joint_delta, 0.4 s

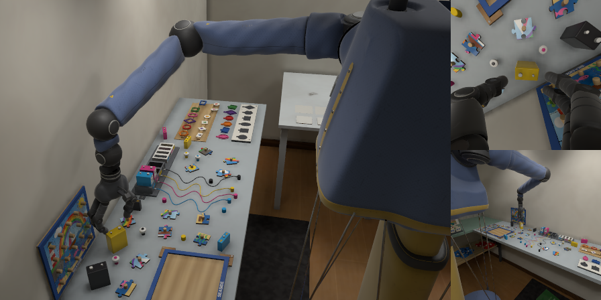R joints 84 12 -108 84 -70 -8 106, 786 61 925, 7 -2 -100, 56 83 3, 71, tips 0 -47 177, 15 46 178, -15 46 178. Torso joints 883. Base. Camera 264 1013 1842, 14 -84 -53, -99 -17 1

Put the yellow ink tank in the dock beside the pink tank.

R492497498493509492493501t500500500i500501500m500501500 B500500500
